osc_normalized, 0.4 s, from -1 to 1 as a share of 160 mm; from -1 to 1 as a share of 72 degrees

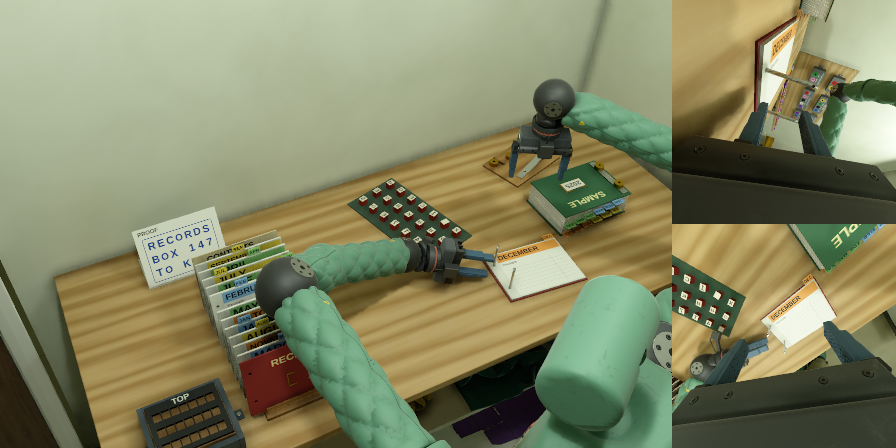R 550 -571 258, 0 0 -100, -75 -66 0, 102. L 543 -418 53, -67 -72 -19, -9 -17 98, 43. Base. Camera -101 680 1388, 52 -49 -70, -68 -73 -1

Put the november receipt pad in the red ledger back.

[0.000, 0.002, 0.002, 0.000, 0.000, 0.000, -0.86, 0.115, 0.437, 0.293, -0.044, -0.089, -0.003, 0.72, 0.000, 0.000, 0.000]
